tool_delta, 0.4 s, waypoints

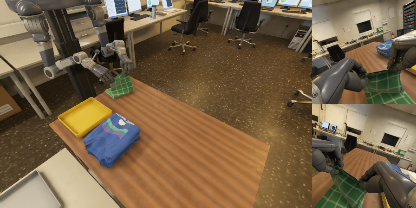R -288 579 865, 51 86 5, 66 -36 -66, 0, tips 15 39 126, 22 51 126, 4 50 126, -12 45 121, -28 49 109. L -215 578 934, -5 86 -51, -67 35 66, 0, tips 16 -42 122, 22 -56 125, 4 -56 124, -13 -52 122, -28 -54 109. Base. Camera 1514, 1 68 73, 100 -1 0

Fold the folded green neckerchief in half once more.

R500522498509499504500t502523491i498489495m501494497r500500500 L501479498492500496500t501489496i499508497m500501499r500500500l500499500
